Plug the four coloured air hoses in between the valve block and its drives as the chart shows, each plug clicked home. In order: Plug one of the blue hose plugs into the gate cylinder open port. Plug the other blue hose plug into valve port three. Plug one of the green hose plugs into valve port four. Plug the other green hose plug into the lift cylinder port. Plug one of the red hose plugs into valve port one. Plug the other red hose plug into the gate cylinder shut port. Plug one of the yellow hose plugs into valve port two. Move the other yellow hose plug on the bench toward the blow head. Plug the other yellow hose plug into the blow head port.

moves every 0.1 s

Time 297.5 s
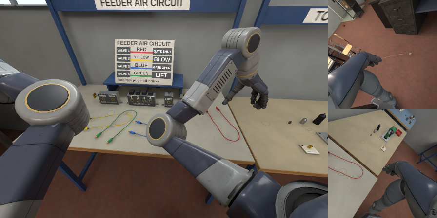C540 R572574346492599507599508507096t515488623i521606624m504606625r487607622l472604602e502573309 L363569308499600507565495576096t515512623i521394624m504394625r487393622l472396602e450542295

R500500499 L501499499
B501502499
B503506498
R500499499 B506512496
B510518494
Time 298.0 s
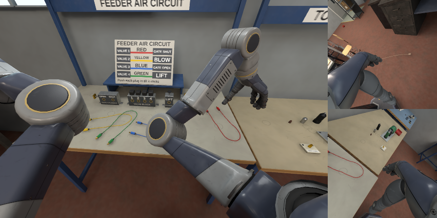C539 R572574346492599507599508507096t515488623i521606624m504606625r487607622l472604602e502573309 L363568308499600507565495576096t515512623i521394624m504394625r487393622l472396602e449542295

L496502499 B513524492
B516530490
B518535488
B521540487
B524544485
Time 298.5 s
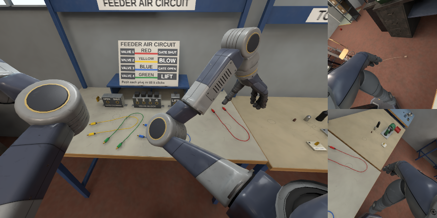C539 R572574346492599507599508507096t515488623i521606624m504606625r487607622l472604602e504573308 L363569308499600507565495576096t515512623i521394624m504394625r487393622l472396602e451542294

B526548483
B528552482
B530556481
B531558481
B532560480
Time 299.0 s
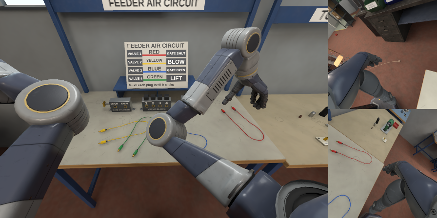C540 R572574346492599507599508507096t515488623i521606624m504606625r487607622l472604602e505573308 L363569308500600507565495576096t515512623i521394624m504394625r487393622l472396602e452542294

B533562479
B534563478
B534563478
B534563479
B534562479
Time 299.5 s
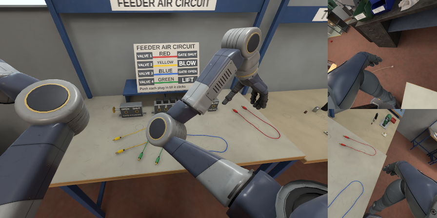C540 R572574346492599507599508507096t515488623i521606624m504606625r487607622l472604602e506573308 L363569308500600507565495576096t515512623i521394624m504394625r487393622l472396602e453542294

B533561479
B532559480
B531557481
B529554481
B527551482
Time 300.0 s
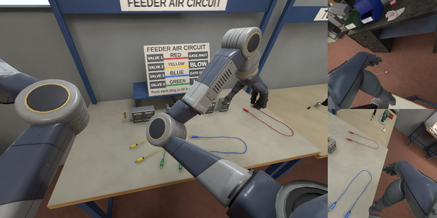C540 R573574346492599507600507507096t515488623i521606624m504606625r487607622l472604602e505573308 L363569308500600507565495576096t515512623i521394624m504394625r487393622l472396602e453542294

B525547484
B523542486
B520537487
B517532489
B514527491
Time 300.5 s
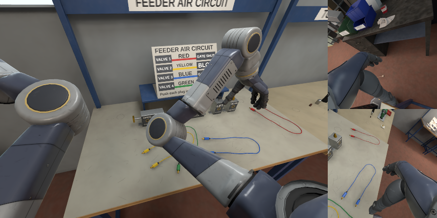C540 R573574346492599507600507507096t515488623i521606624m504606625r487607622l472604602e504573308 L363569308500600507565495576096t515512623i521394624m504394625r487393622l472396602e452542294

L503498498 B511522493
B508516495
B505510497
hold
hold
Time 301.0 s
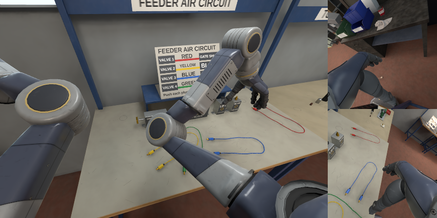C540 R573574346492599507600507507096t515488623i521606624m504606625r487607622l472604602e503573308 L363569308500600507565495576096t515512623i521394624m504394625r487393622l472396602e451542295

hold
Rm500499500
Ri498500500m500485500r500492501l500499501
Ri496500500m500453485r500462496l502480507
Ri495500500m501446465r502438470l505448498
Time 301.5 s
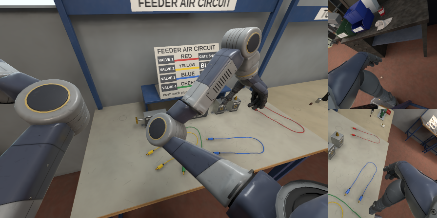C540 R572574346492599507599508507084t515488623i518605624m504570617r487578620l473590608e503573309 L363569308500600507565495576096t515512623i521394624m504394625r487393622l472396602e450542295

Rm502461454r503449450l507439471
Ri498500500m502484466r503477453l505462452
Rm501496484l502489465
Rr500500492l500501484
hold
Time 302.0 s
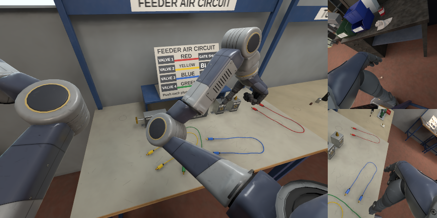C540 R572574346492599507599508507072t515488623i515605624m506544575r490540567l479539561e502573309 L363569308500600507565495576096t515512623i521394624m504394625r487393622l472396602e450542295

hold
Rl500500499
R501501500501501499500
R501503501502502499500
R501504502503503498500
R501505502503504498500
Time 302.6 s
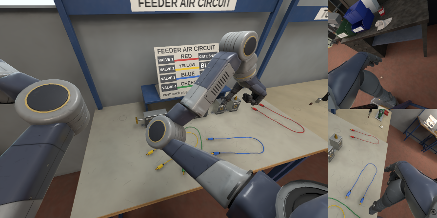C540 R573576347495599511600505503072t515488623i515606624m506544574r490540567l478539560e502575308 L363569308500600507565495576096t515512623i521394624m504394625r487393622l472396602e450542295

R501506503504505497500e497508496
R502507504505506497500e495510494
R502507504506506496500e496511494
R502508504507506496500e496513493
R502509505508507495500e498516493
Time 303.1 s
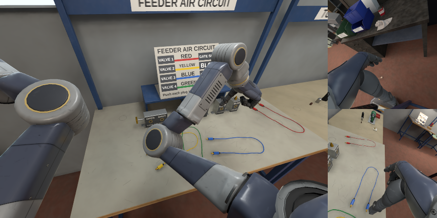C540 R574580350503598521600499492072t515488623i515606624m506544574r490540567l478539560e500581305 L363569308500600507565495576096t515512623i521394624m504394625r487393622l472396602e450542295

R503509506509508495500e498519492
R503510506510508494500e497518490
R503510506511508494500e496519488
R503509506513509494500e497520488
R504509506514509494500e498522487
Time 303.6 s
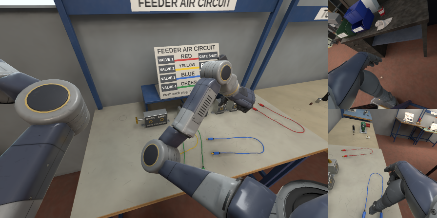C540 R576585355519590540596491475072t515488623i515606624m506544574r490540567l478539560e498591299 L363569308500600507565495576096t515512623i521394624m504394625r487393622l472396602e450542295

R503508506516508493500e499523485
R503507506517507493500e500524483
R503506505519507494500e501524482
R503504505521506494500e502524481
R502502505522505494500e504525480
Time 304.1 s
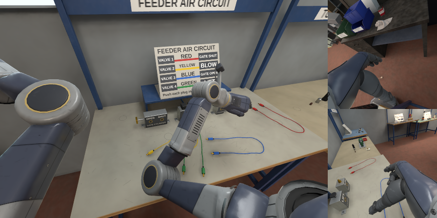C540 R578588360536568564591491459072t515488623i515606624m506544574r490540567l478539560e498604290 L363569308500600507565495576096t515512623i521394624m504394625r487393622l472396602e450542295

R500501504523504494500e506526479
R499499503525502495500e508526477
R499496503527501496500
R497495502528499497500e512524476
R495493501529497497500e512524475
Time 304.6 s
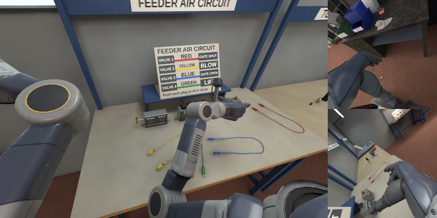C540 R577585363541526587590504456072t515488623i515606624m506544574r490540567l478539560e503618277 L363569308500600507565495576096t515512623i521394624m504394625r487393622l472396602e450542295

R493491500530494498500e516523475
R492489499530492500500e519523475
R489487498531489501500e522521476
R487485497531487502500e524520476
R484483495530484503500e526518477
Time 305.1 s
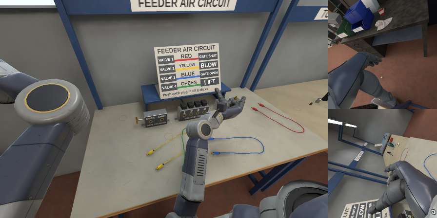C540 R570575363523472593596523483072t515488623i515606624m506544574r490540567l478539560e513630263 L363569308500600507565495576096t515512623i521394624m504394625r487393622l472396602e450542295

R482481494529480504500e529516478
R479477494529476504500e531515481
R474473496527472502500
R470473499522471496500
R472476504515475489500e519505502
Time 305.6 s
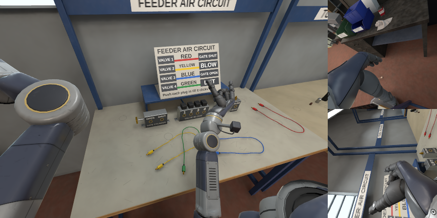C539 R554561361481433571590518541072t515488623i515606624m506544574r490540567l478539560e529637254 L363569308500600507565495576096t515512623i521394624m504394625r487393622l472396602e449542295

R476480508509482483500e511502511
R481485510505488480500e506500516
R484489510503491479500e504499518
R486493510501492479500e505498519
R488497510500493478500e507498519
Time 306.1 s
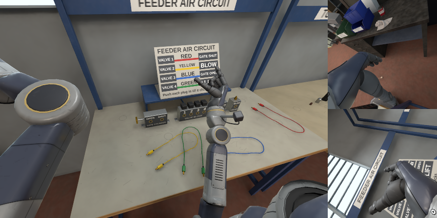C540 R542555367443443559578483560072t515488623i515606624m506544574r490540567l478539560e533637262 L363569308500600507565495576096t515512623i521394624m504394625r487393622l472396602e449542295

R489502510499493478500e510498518
R490507509498493478500e512498517
R493512508496493478500e513498516
R496517508494494478500e515498515
R499522507493494478500e517497514
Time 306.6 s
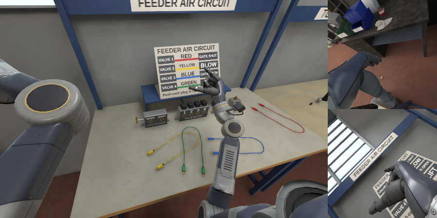C540 R537563372418477553558459571072t515488623i515606624m506544574r490540567l478539560e540636271 L363569308500600507565495576096t515512623i521394624m504394625r487393622l472396602e449542295

R503526505492494479500e519497513
R507530503490494479500e520497511
R511533501488494480500e521497509
R514535498487495481500e522497507
R517536495487495482500e522497505
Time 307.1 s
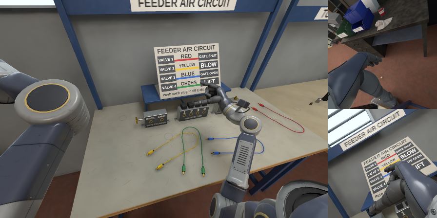C540 R542583373412520544533459585072t515488623i515606624m506544574r490540567l478539560e551635275 L363569308500600507565495576096t515512623i521394624m504394625r487393622l472396602e449542295

R520534493487495483500e523496504
R521532491488496484500e523496502
R520529489489496484500e523496500
R519525488490497485500e524496499
R519522487491497486500e523496497
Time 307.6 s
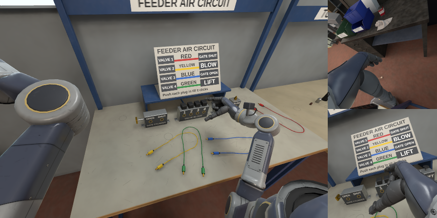C540 R553601367420552530517472594072t515488623i515606624m506544574r490540567l478539560e563633275 L363569308500600507565495576096t515512623i521394624m504394625r487393622l472396602e449542295

R517520487492497487500e523495496
R516517488493497488500e522495494
R515517488494497489500e521495493
R514516487495497489500e521495492
R513516487494497489500e519495491
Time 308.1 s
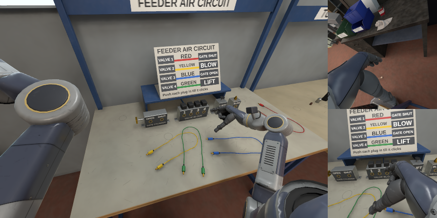C540 R562612360432571518506481598072t515488623i515606624m506544574r490540567l478539560e575631271 L363569308500600507565495576096t515512623i521394624m504394625r487393622l472396602e449542295

R513515487494497490500e518495491
R512515486495497491500e517495490
R512516486495498492500e515496489
R512515486494498493500e513495489
R511515486494498494500e512495490
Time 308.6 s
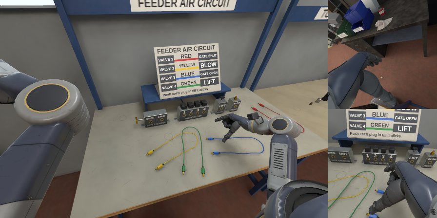C540 R570621353444582507500492600072t515488623i515606624m506544574r490540567l478539560e583629264 L363569308499600507565495576096t515512623i521394624m504394625r487393622l472396602e449542295

R510514486495498495500e511496490
R509513487495499495500e510496491
R509511488495499495500e509496492
R508510489496499496500e507496493
R506509489496499497500e506497493
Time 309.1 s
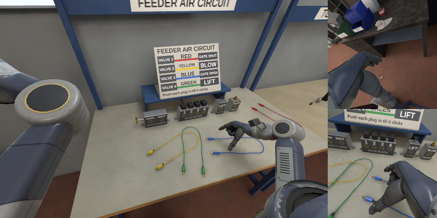C540 R575628346451587498497501600072t515488623i515606624m506544574r490540567l478539560e588627259 L363569308499600507565495576096t515512623i521394624m504394625r487393622l472396602e449542295

R505507490496499498500e505497495
R504505492497499498500e505498496
R503504494e504498497
R502503496499500499500
R501501497499500499500
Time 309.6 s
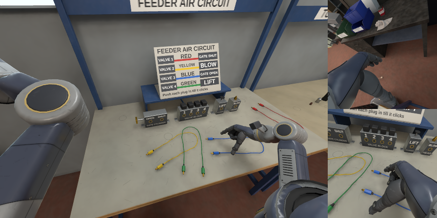C540 R577631343453588494497505600072t515488623i515606624m506544574r490540567l478539560e590626256 L363569308499600507565495576096t515512623i521394624m504394625r487393622l472396602e449542295

hold
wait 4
R499498498
hold
hold
R499500499t500501500i500499500
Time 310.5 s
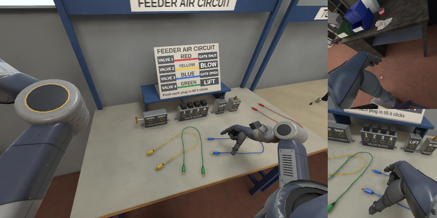C540 R577631343453588493496506600072t515488623i515606624m506544574r490540567l478539560e590626256 L363569308499600507565495576096t515512623i521394624m504394625r487393622l472396602e449542295

R499501499t500509502i500491502
R499502499t500513501i500488501
R500504499t500514499i500485496
R500505499t500511494i500488491
R500506499t500511488i501487483
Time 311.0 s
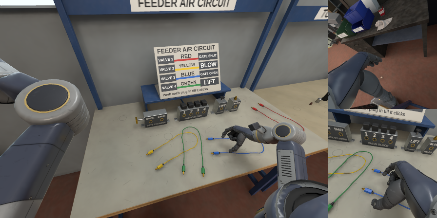C540 R577633343453588493496505600045t515505622i515586620m506544574r490540567l478539560e589627256 L363569308499600507565495576096t515512623i521394624m504394625r487393622l472396602e449542295

R499507498t501511484i501489487
R499507498t501512488i501490493
R499506499t501512494i501490499
R500506499t501509498i501495500
R500507499t500502500i500496500
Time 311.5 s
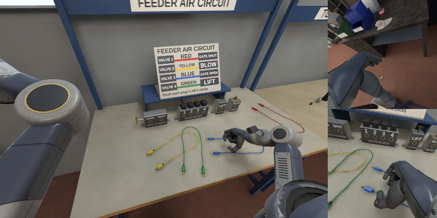C540 R576637343453588493496506600018t517523607i517569608m506544574r490540567l478539560e586628255 L363569308499600507565495576096t515512623i521394624m504394625r487393622l472396602e449542295

R500507499
R500506499t500499500
R500506499t500503500
R499507499t500502499i501497499r500500499
R499507498t500507497i501492496m500500497r500500497l501501498
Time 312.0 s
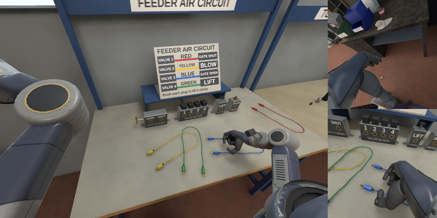C540 R577641343453588493496506600015t517525607i517567608m506544574r490540566l478539560e584630254 L363569308499600507565495576096t515512623i521394624m504394625r487393622l472396602e449542295

R500507498t500501499i500498499m500500499r500500499l501500500
R500506499t500500501i499503501m500500501r500500501
R499506499
R499505499
R500504499
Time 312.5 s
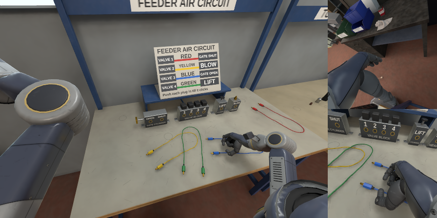C540 R576645343453588493496505600014t517527607i517567607m506544574r490540566l479539560e582631253 L363569308499600507565495576096t515512623i521394624m504394625r487393622l472396602e449542295

R500503499
R499502499
R499501499
hold
hold
hold
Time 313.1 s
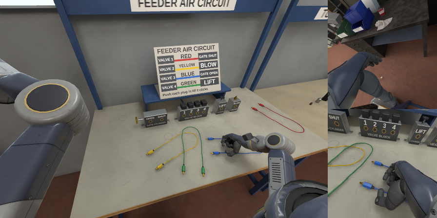C540 R576646343453588493496506600014t517527607i517567607m506544574r490540566l479539560e582631253 L363569308499600507565495576096t515512623i521394624m504394625r487393622l472396602e449542295

R497501498501500500500
R493503497
R489506496
R488509495500501499500e481508498
R490511496
